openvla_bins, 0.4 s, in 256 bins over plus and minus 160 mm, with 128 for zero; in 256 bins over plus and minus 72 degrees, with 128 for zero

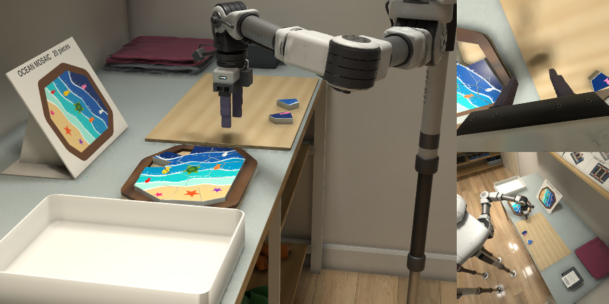R 8 -79 1704, 1 93 37, 33 -35 88, 65. Base. Camera 626, -2 -93 -37

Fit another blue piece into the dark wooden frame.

190 105 187 127 111 122 150 128 128 128
